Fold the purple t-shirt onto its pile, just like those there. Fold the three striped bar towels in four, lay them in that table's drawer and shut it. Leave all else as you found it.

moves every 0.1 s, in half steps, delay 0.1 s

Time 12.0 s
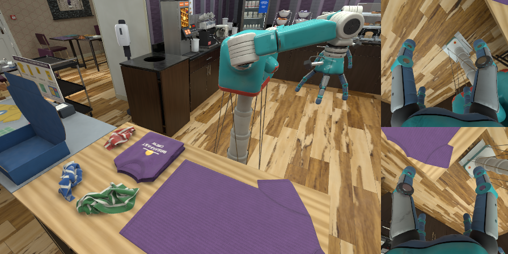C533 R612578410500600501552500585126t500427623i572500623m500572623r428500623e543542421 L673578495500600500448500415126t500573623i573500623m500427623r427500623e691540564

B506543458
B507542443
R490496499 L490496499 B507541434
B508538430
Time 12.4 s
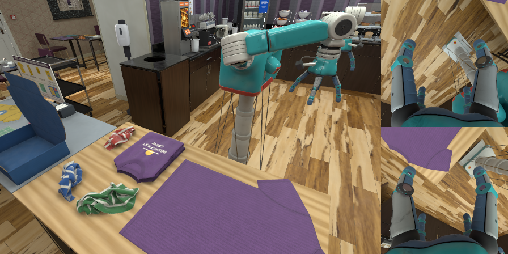C533 R601578408500600501560500580126t500427623i572500623m500572623r428500623e534542425 L670578488500600500440500420126t500573623i573500623m500427623r427500623e694540554

R500498500 B509537422
L503500497 B509536412
R497498500 B509534405
L494496503500502500500 B509531404
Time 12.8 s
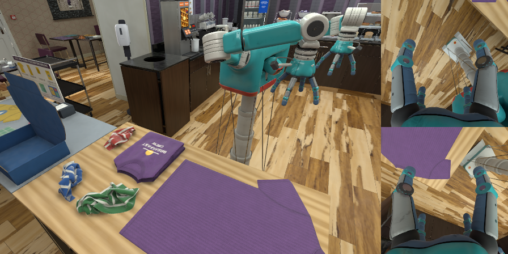C533 R580578407500600501572500569126t500427623i572500623m500572623r428500623e517542436 L662578474500600500428500431126t500573623i573500623m500427623r427500623e696540536

R499498501 L499498501 B509528401
B509525395
L498498499 B509523391
B510519391
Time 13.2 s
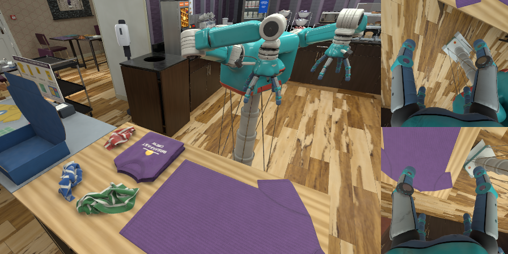C533 R551578413500600501586500551126t500427623i572500623m500572623r428500623e496542455 L646578459500600500413500450126t500573623i573500623m500427623r427500623e693540511

L497496501 B511515396
R501498498 B512512396
B513510392
L497498501 B514507393
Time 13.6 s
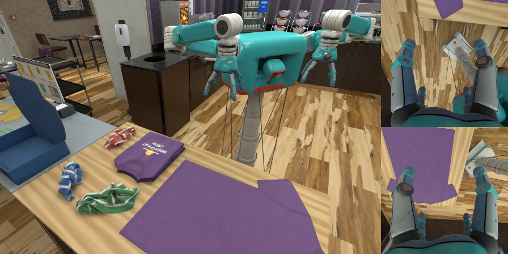C533 R521578426500600501596500527126t500427623i572500623m500572623r428500623e479542481 L625578446500600500404500473126t500573623i573500623m500427623r427500623e684540485

B514503400
B515499404
B516497407
B516494412
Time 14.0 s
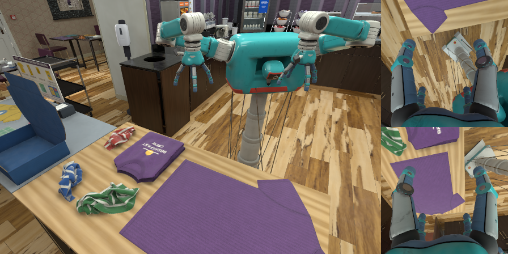C533 R495578448500600501600500501126t500427623i572500623m500572623r428500623e468542512 L600578440500600500400500500126t500573623i573500623m500427623r427500623e667540461

B516492420
R500498500 B515488432
B514486443
B514483452
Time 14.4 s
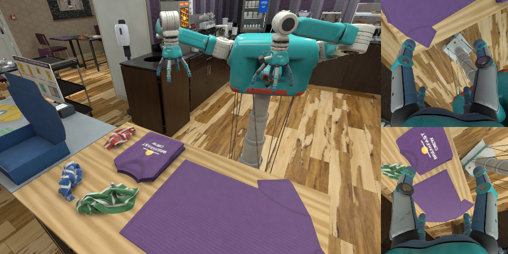C533 R475578473500600501597500475126t500427623i572500623m500572623r428500623e467542542 L575578439500600500403500526126t500573623i573500623m500427623r427500623e645540442

B512481459
R501498497 B509480464
L503498501 B507478470
L503498501500498500500 B506476476
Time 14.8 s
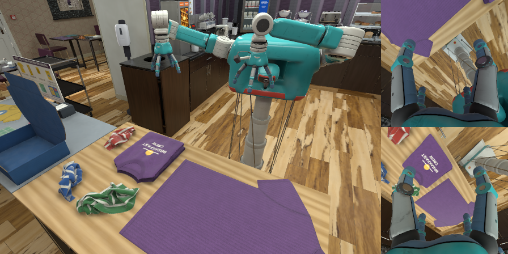C533 R466578491500600501591500458126t500427623i572500623m500572623r428500623e469542560 L558578440500600500409500542126t500573623i573500623m500427623r427500623e628540430

B504474481
R499498498 B503473487
B502472490
B500471492
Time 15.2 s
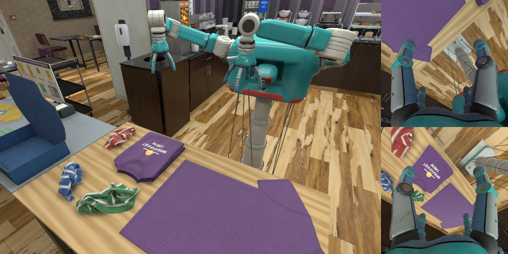C533 R462578499501600501587500451126t500427623i572500623m500572623r428500623e472542569 L549579440500600500413500549126t500573623i573500623m500427623r427500623e619540425

B499470495
B499470494
hold
R500498500
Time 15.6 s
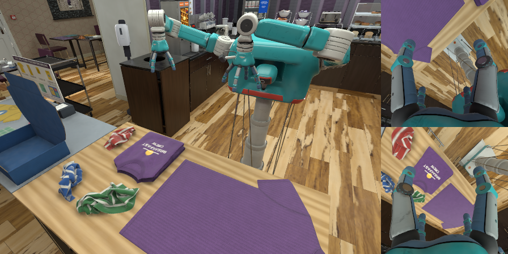C533 R462578500501600501587500450126t500427623i572500623m500572623r428500623e472542569 L549578441500600500413500550126t500573623i573500623m500427623r427500623e618540425

hold
hold
hold
hold
